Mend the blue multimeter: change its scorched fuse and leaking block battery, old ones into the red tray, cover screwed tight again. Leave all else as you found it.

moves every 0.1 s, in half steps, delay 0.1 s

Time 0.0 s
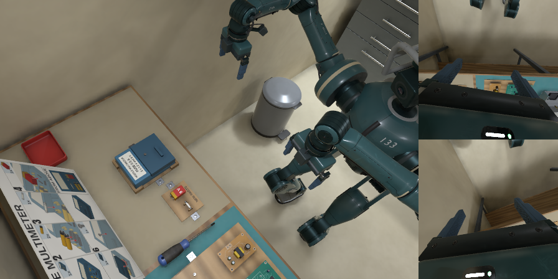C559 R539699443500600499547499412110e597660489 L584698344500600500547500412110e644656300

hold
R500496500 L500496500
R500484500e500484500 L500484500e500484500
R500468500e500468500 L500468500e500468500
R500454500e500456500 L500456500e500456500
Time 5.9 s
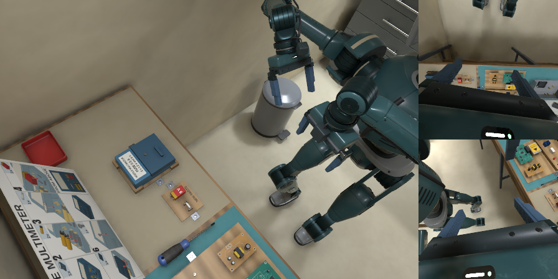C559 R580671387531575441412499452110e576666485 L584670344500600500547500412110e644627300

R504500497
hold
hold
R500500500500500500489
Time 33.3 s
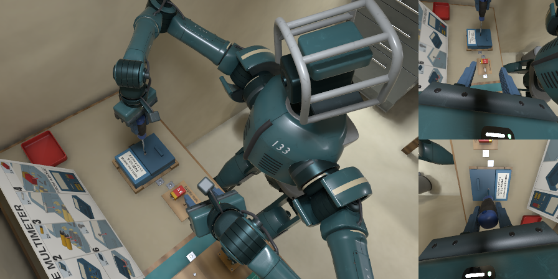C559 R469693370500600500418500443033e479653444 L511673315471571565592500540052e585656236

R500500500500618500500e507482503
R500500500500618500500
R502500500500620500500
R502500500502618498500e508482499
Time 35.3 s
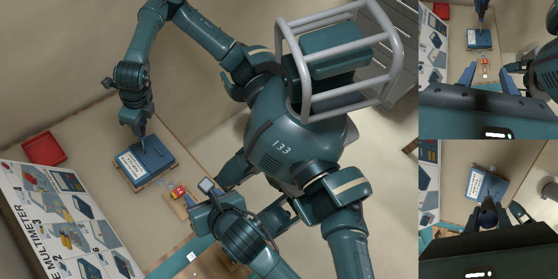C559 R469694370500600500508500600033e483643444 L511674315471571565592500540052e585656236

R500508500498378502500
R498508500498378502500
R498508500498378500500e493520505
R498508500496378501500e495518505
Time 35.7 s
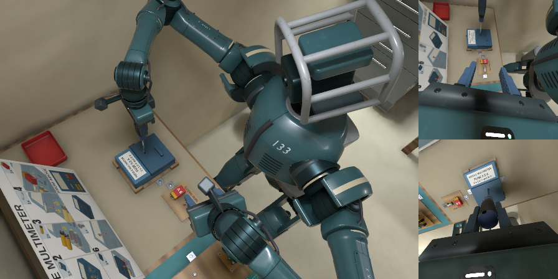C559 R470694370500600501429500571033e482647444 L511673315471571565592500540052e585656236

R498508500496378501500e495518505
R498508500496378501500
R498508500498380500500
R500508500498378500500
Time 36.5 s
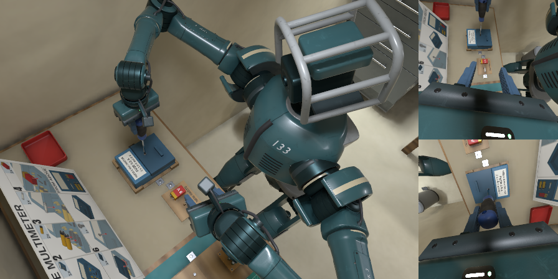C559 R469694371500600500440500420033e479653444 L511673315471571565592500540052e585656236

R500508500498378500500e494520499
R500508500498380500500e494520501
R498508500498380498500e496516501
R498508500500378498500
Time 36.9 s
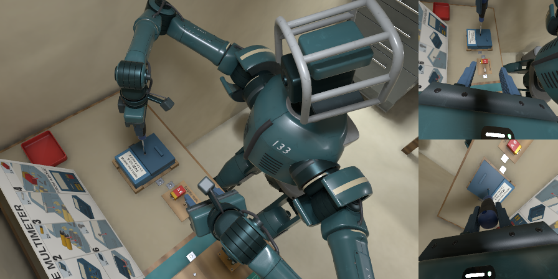C559 R469694371499600500521500402033e478656444 L511674315471571565592500540052e585656236

R498508500500386500500
R500508502500426500500
R500508502500470500500
hold
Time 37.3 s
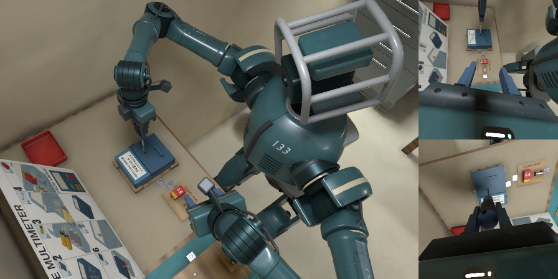C559 R469694370499600499568500427033e478658444 L511673315471571565592500540052e585656236

hold
R498500502
R498494502502506498500
R500492502502546498500
R502494500502590500500e504482501
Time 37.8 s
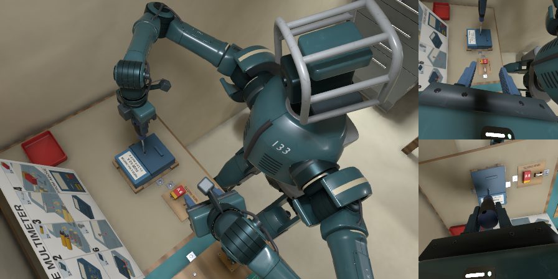C559 R469693371500600500564499423033e478658444 L511674315471571565592500540052e585656236

R502498500502612500500
R500498500502618500500
R500500500500618500500e507484503
R500500498500620500500
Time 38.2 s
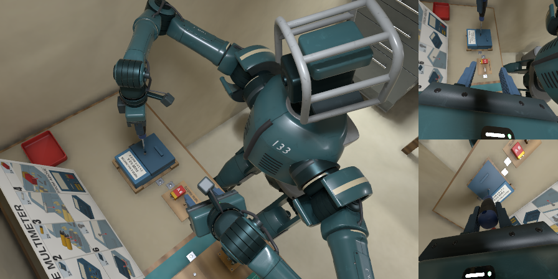C559 R469693371500600500490500400033e479654444 L511673315471571565592500540052e585656236

R502498500500620500500
R502498500500620498500
R500500500502618498500e506482501
R500500498502618498500
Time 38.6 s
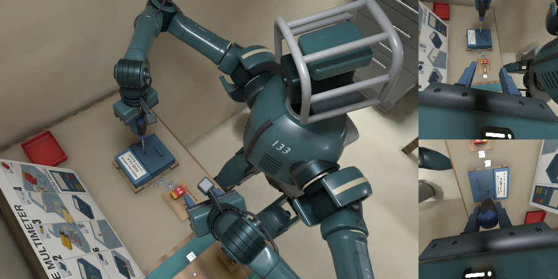C559 R469693371500600500412500452033e480651445 L511673315471571565592500540052e585656236

R500500498502618500500
R500500500502620500500
R500500500502620500500e509480503
R500500498500620500500
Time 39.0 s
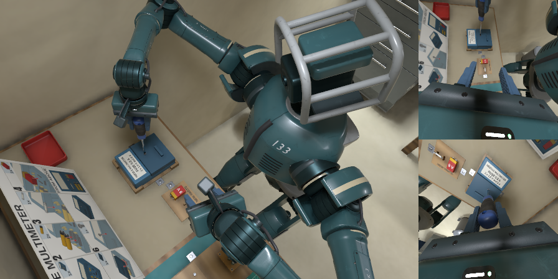C559 R469693370500600500403500524033e481648445 L511673315471571565592500540052e585656236

R500498498500620500500
R500500500502618500500
R500500500502618498500e510478498
R500500500502620498500
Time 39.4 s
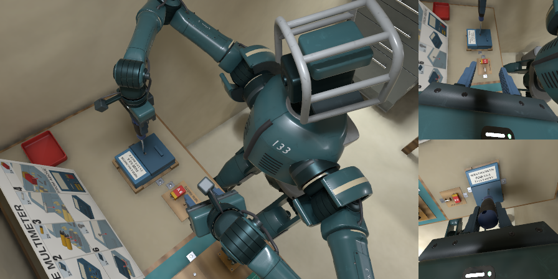C559 R469693370500600500454500589033e483644445 L511674315471571565592500540052e585656236

R500498500502620500500
R500500500502620500500
R500500500502618500500e512478498
R500500500502612498500
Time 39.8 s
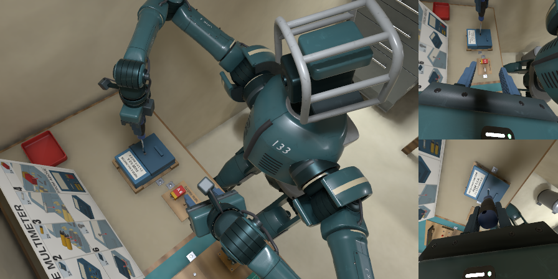C559 R469693370500600500547500588033e485640444 L511674315471571565592500540052e585656236

R500506500500572500500
R500514500500520500500
R500512500500456500500
R500508500500408500500
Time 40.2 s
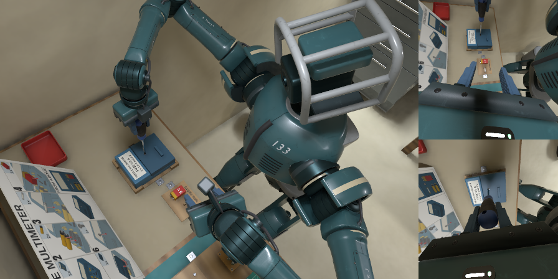C559 R469694370500600500569500572033e485640444 L511673315471571565592500540052e585656236

R500508500498386500500e490520504
R498508502498382500500e493518505
R498508500498380500500e493518505
R498508500498378502500
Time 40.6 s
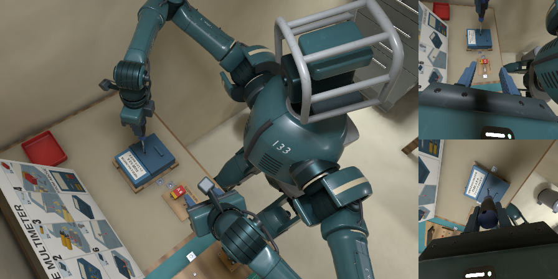C559 R469694370500600500497500600033e483643444 L511673315471571565592500540052e585656236

R500508500498378502500
R498508500496378503500
R498508500496378501500e492520503
R498508500498380500500e494516503
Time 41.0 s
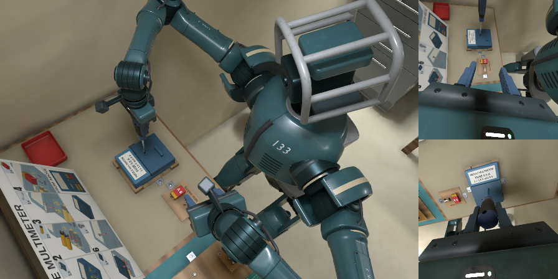C559 R470694370500600501416500555033e482647445 L511673315471571565592500540052e585656236

R498508500498378500500e494518503
R498508500496380501500e495520505
R498508500496378501500
R500508500496376501500
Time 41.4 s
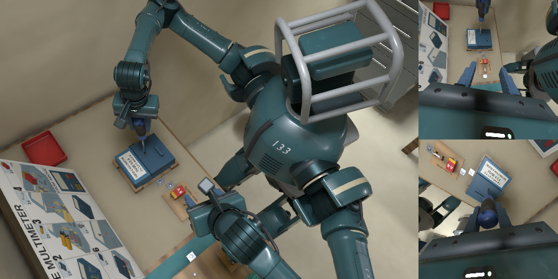C559 R469694371500600501402500483033e480650445 L511673315471571565592500540052e585656236

R500508500498378500500
R500508500498380500500e496514503
R498508500498380500500
R498508500498380498500
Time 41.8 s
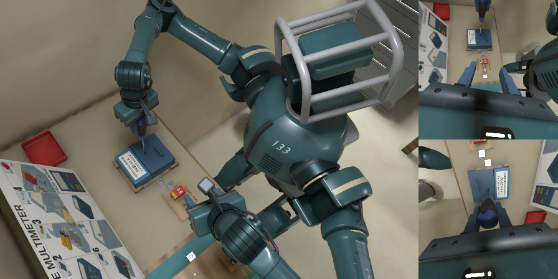C559 R470694371499600500459500409033e479653444 L511673315471571565592500540052e585656236

R498508500498380498500
R500508500498378500500e496516501
R500508500498378500500e496514501
R498508500500386500500e496514499
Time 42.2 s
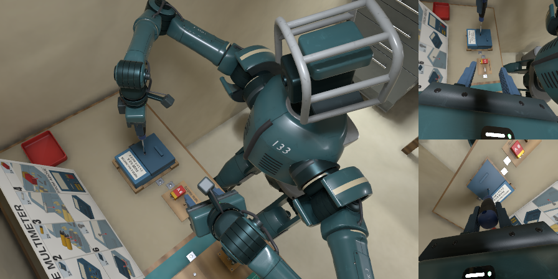C559 R469694371499600500531500405033e478656444 L511674315471571565592500540052e585656236

R498508500500426498500
hold
hold
hold
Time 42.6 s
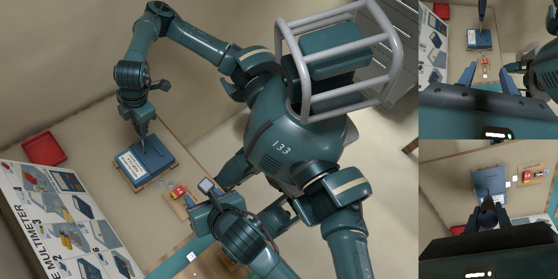C559 R469694370500600500568500427033e478657444 L511673315471571565592500540052e585656236

R500500502
R500492502502506500500
R500492502502546500500
R502494500502590500500
R500498500500614500500e507482503
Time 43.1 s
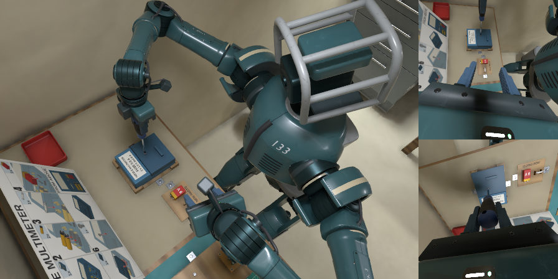C559 R469693371500600500541500409033e478656444 L511673315471571565592500540052e585656236

R500500500500616500500
R500500500500620498500
R502500500500618498500
R500500500502618500500e506482501
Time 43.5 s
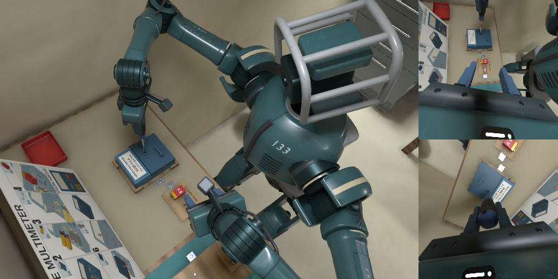C559 R469693371500600500459500409033e479653444 L511673315471571565592500540052e585656236

R500498498502618500500
R502498498500620500500
R502500500500620498500e507484503
R500500500500618498500
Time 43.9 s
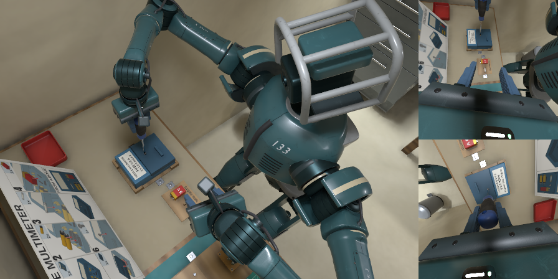C559 R470693370500600500408500461033e481650445 L511673315471571565592500540052e585656236

R498500500502620500500
R500500498502620500500e508482499
R500500498502620500500
R500498500502618498500
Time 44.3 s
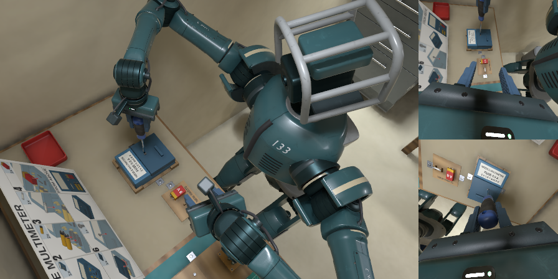C559 R469693370500600500411500545033e482646445 L511674315471571565592500540052e585656236

R500498500500618498500e508482499
R500500500502620500500
R500500500502618500500
R500500498502618500500e510478498
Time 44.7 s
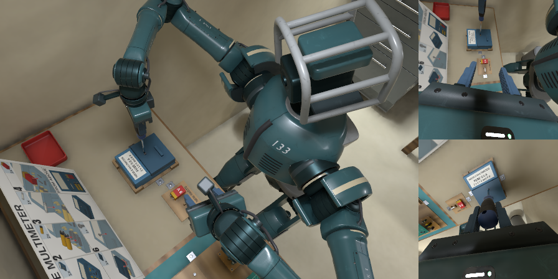C559 R469693370500600500486500599033e484643445 L511673315471571565592500540052e585656236

R500500500502618500500
R500500500502618500500
R500502500500612498500
R500508500500572498500e508486499
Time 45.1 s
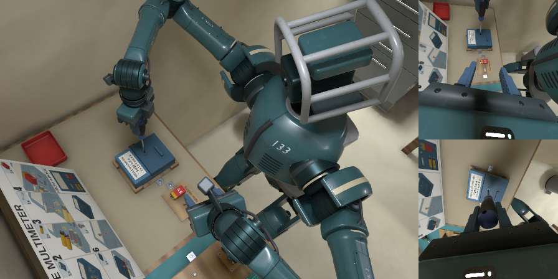C559 R469693370500600500564500577033e486639444 L511674315471571565592500540052e585656236

R500512500500520500500e502496500
R500510500500456502500e496508501
R500508500498408500500e490520502
R498508500498384500500e488524504
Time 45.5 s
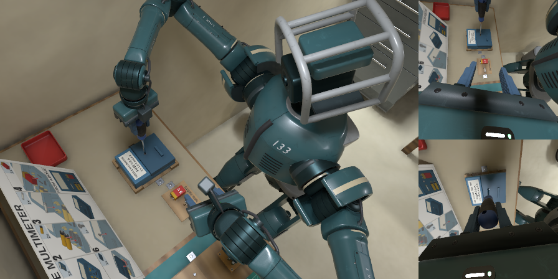C559 R469694370500600500547500588033e485639444 L511674315471571565592500540052e585656236

R498508500498380500500e488524504
R500508500498378502500e490524504
R500508500498378502500e490524504
R498508500498378500500e490524504
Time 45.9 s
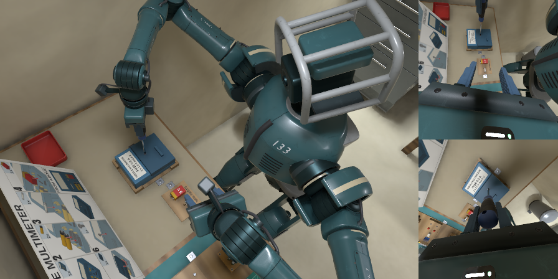C559 R470694370500600501475499597033e483643444 L511674315471571565592500540052e585656236

R498508500496380501500e491524506
R498508500496380501500e493522505
R498508500496378501500e492520503
R498508500496378501500e492522503
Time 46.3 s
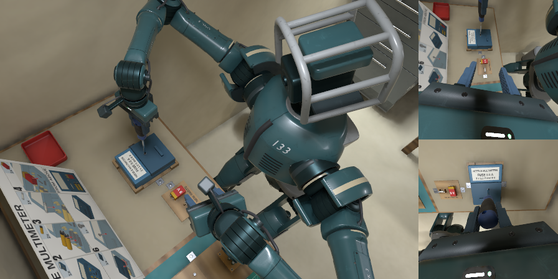C559 R470694371500600501411500545033e482647444 L511673315471571565592500540052e585656236

R498508500496378501500e492522503
R500508500496378501500e494520503
R498508500498378500500e494520503
R498508500498378500500e494518501
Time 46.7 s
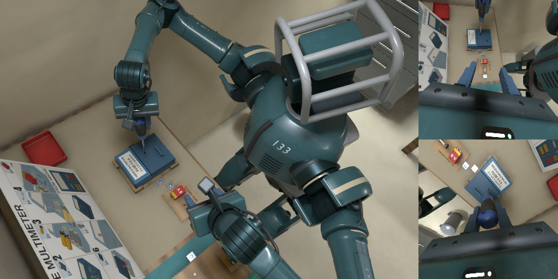C559 R470694371500600501412500452033e480650444 L511674315471571565592500540052e585656236

R498508500498380500500
R498508500498378500500
R498508500498378498500
R498508500498378498500e494520499
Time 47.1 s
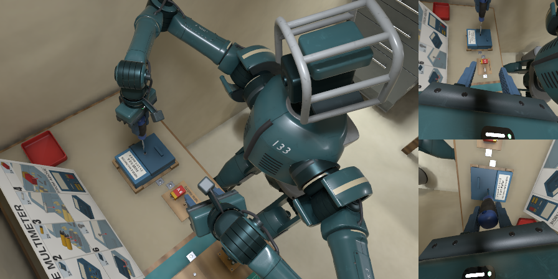C559 R469694371499600501469500405033e479654444 L511673315471571565592500540052e585656236

R500508500498378500500e496514503
R500508500498378500500e496514501
R498508500500386500500e496516501
R498508502500426498500
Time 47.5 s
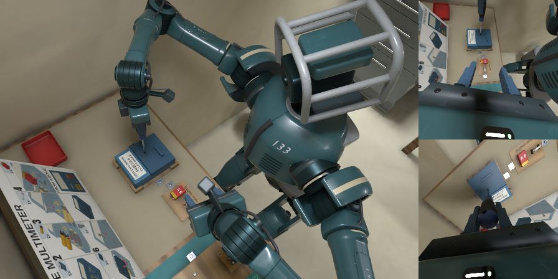C559 R469694370499600500550500414033e478656444 L511673315471571565592500540052e585656236

R498508502500470498500
hold
hold
R500500500
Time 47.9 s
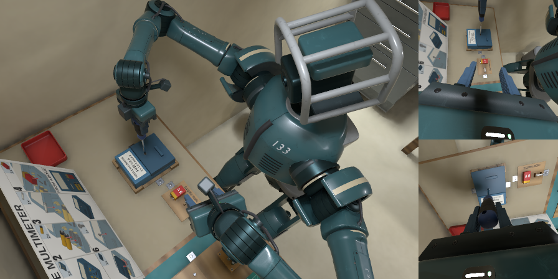C559 R469694371500600500568500427033e478657444 L511673315471571565592500540052e585656236

R500492500502506500500
R500492502502546500500
R500494502502590500500
R500500500500614500500e507482505
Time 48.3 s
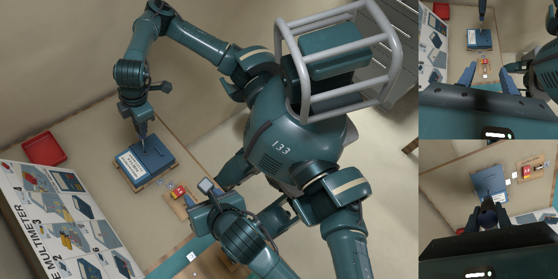C559 R469693371500600501532501405033e478656444 L511673315471571565592500540052e585656236

R500500500500618500500
R502498500500620498500
R502498500500620498500
R500500498502620500500e506482501
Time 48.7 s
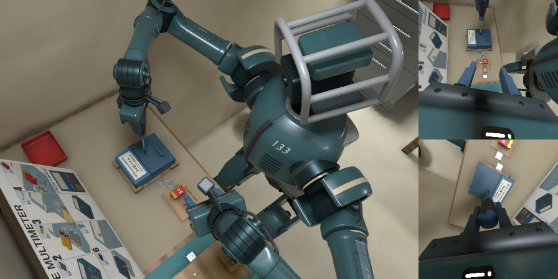C559 R469693371500600500449500414033e480653444 L511673315471571565592500540052e585656236

R500500500502620500500
R502498500500618500500
R500500500500618500500
R500500498502620498500e506482501
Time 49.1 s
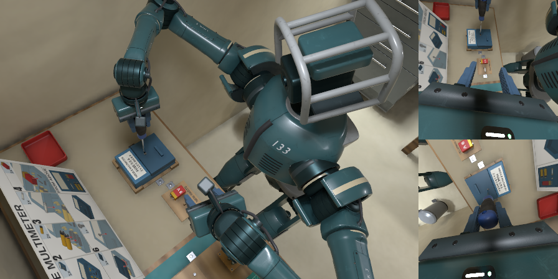C559 R469693371500600500404500471033e481650445 L511673315471571565592500540052e585656236

R500500498502620498500
R500500498502618500500
R500500500502620500500e510480500
R500498500500620500500
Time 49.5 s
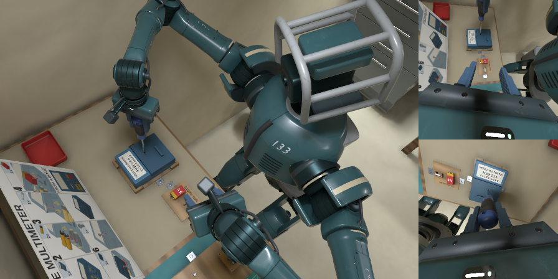C559 R469693370500600500422500562033e482646445 L511674315471571565592500540052e585656236

R500498500500620500500
R500500500502618500500
R500500498502618498500e510478496
R500500498502620498500
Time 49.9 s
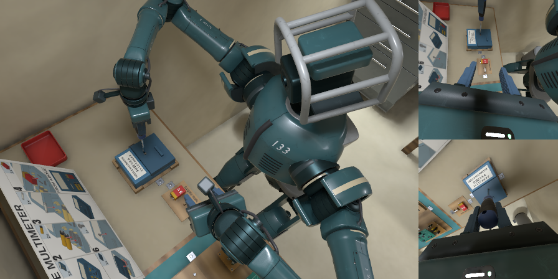C559 R469693370500600500485500599033e484642445 L511673315471571565592500540052e585656236

R500500500502620500500
R500500502502618500500e512478498
R500500500502610500500
R500506500500572498500
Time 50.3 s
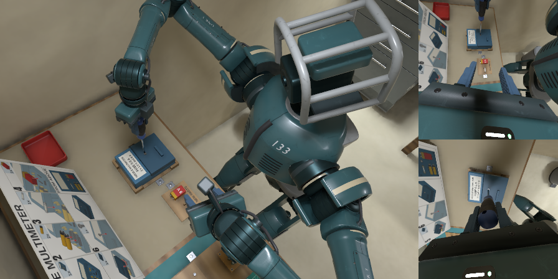C559 R469693370500600500569500573033e486637444 L511673315471571565592500540052e585656236

R500514500500522500500
R500512500500458500500
R500508500498408502500
R498508500498384500500e490520504
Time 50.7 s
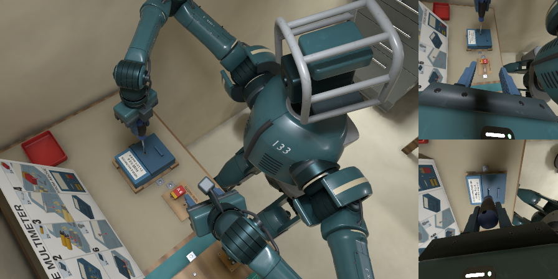C559 R469694370500600500548500588033e485639444 L511673315471571565592500540052e585656236

R498508500498378500500e490518504
R498508500498378502500e490520504
R500508500498380502500e491522506
R498508500496380501500e491524506
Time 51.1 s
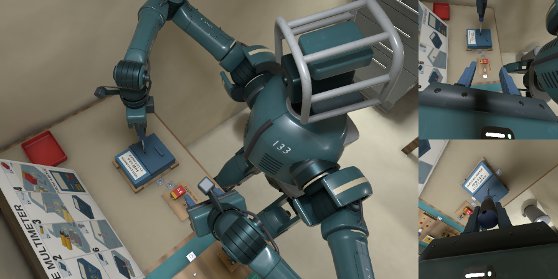C559 R470694370500600501465499594033e484642444 L511674315471571565592500540052e585656236

R498508500496378501500e491524506
R498508500496380501500e491524506
R500508500496380503500e492522503
R500508500496378501500e492522503
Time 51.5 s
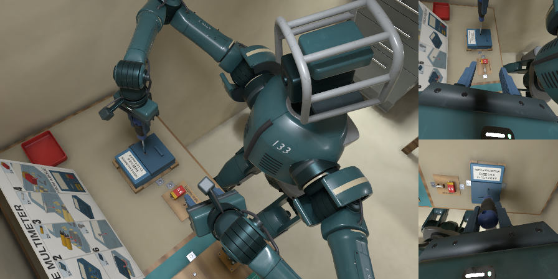C559 R470694371500600501403500525033e482646445 L511674315471571565592500540052e585656236

R498508500498378500500e492522503
R498508500498378500500e492522501
R498508500498378500500e494520503
R498508500498380500500e494520503
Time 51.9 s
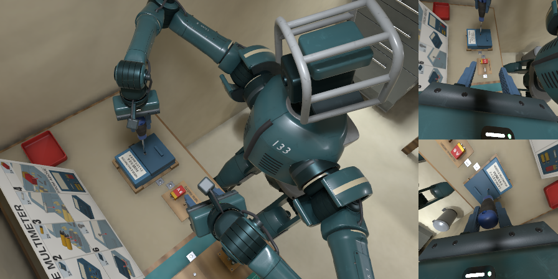C559 R470694371500600501418500443033e481650444 L511674315471571565592500540052e585656236

R498508500498378498500e494518503
R498508500498378500500
R498508500498378500500
R498508500498378500500
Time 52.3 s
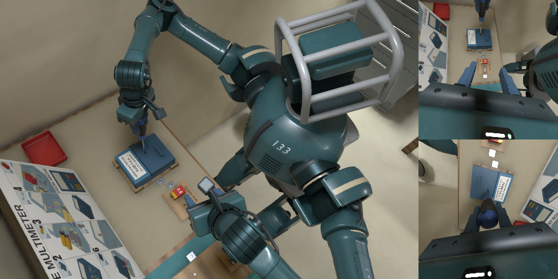C559 R469694371499600500479500402033e479653444 L511673315471571565592500540052e585656236

R498508500498380500500e496516501
R498508500498380500500e496514499
R498508500500386500500e496514501
R498508502500426500500
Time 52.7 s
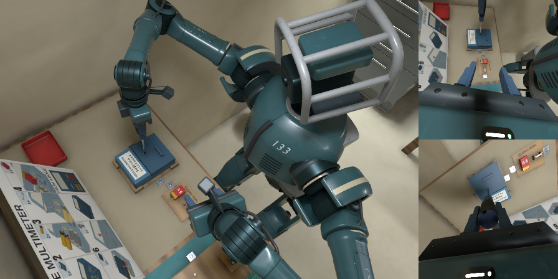C559 R469694370500600500564500423033e478656444 L511674315471571565592500540052e585656236

R500508502500470500500
hold
hold
R498488500
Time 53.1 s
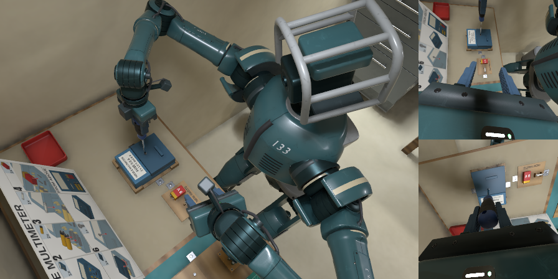C559 R469694371500600500568500427033e478656444 L511673315471571565592500540052e585656236

R502470498502502498500
R514456488505518493500
R532458473510540486500e499454458
R549470452515566477500e499446443
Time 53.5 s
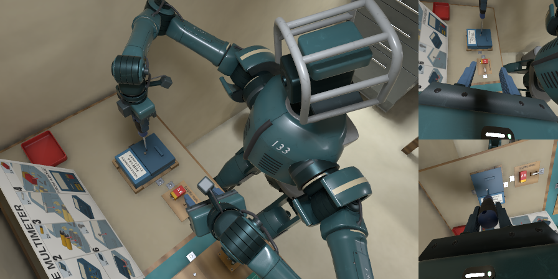C559 R474686367507600504552500415033e478651439 L511673315471571565592500540052e585656236

R563480437513586470500e499458441
R570486428510598462500e496476450
R569484424504600461500e499486470
R568484420496600462500e496502490
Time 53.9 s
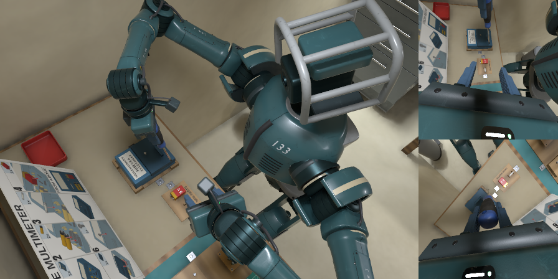C559 R488683352533594495486500401033e478644429 L511674315471571565592500540052e585656236

R568484418490600463500
R564482417482600464500
R558482418477596467500 L500502502
R547482428476584475500e516484534 L497508507
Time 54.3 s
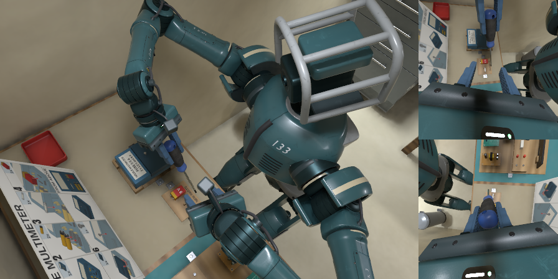C559 R499680337539584463431499428033e478645432 L511674315471571565592500540052e585656236

R536486444479568481500e520474525 L492516515
R523488464484546488500e517478516 L486530528
R513492478489528494500 L484542539500498500500
R506496489 L484540537
